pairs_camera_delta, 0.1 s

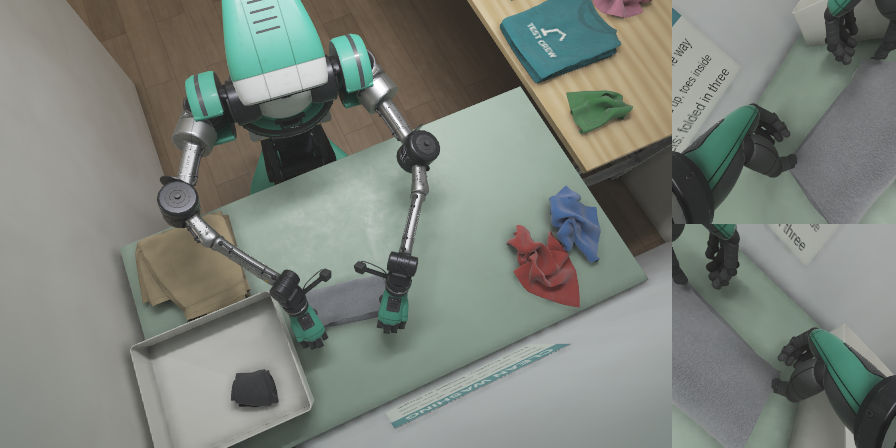R -54 291 1126, 3 31 95, 48 83 -29, 29, tips 15 24 124, 21 69 126, 4 69 125, -13 70 122, -28 71 109. L 135 254 1132, 1 31 95, 15 -94 30, 29, tips 15 -24 125, 21 -69 126, 4 -69 126, -13 -69 122, -28 -71 109. Base. Camera 1206, -2 -29 -96

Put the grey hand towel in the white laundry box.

R: position x=-2 y=-9 z=-8 rotation rx=-1.0 ry=+0.6 rz=-0.5 grip=+7 thumb thumb_x=+0 thumb_y=-5 thumb_z=+0 index index_x=+0 index_y=+5 index_z=+0 middle middle_x=+0 middle_y=+5 middle_z=+0 ring ring_x=+0 ring_y=+5 ring_z=+0 little little_x=+0 little_y=+5 little_z=+0 | L: position x=+0 y=-9 z=-9 rotation rx=-1.2 ry=-0.2 rz=+0.1 grip=+3 thumb thumb_x=+0 thumb_y=+3 thumb_z=+0 index index_x=+0 index_y=-3 index_z=+0 middle middle_x=+0 middle_y=-3 middle_z=+0 ring ring_x=+0 ring_y=-3 ring_z=+0 little little_x=+0 little_y=-3 little_z=+0 | base forward=+0 left=+0 turn_left=+0.0
